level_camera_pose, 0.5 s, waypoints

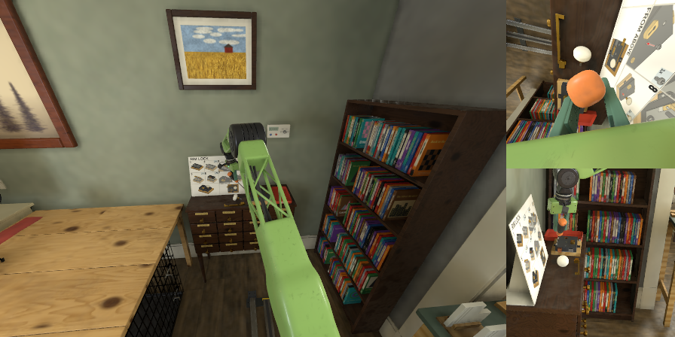R -129 576 1048, 12 99 9, -53 -1 85, 33. Camera 744, 0 43 90, 100 0 0
R468644512512599509447499585033

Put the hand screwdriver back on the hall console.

R437659511559577523467497594000
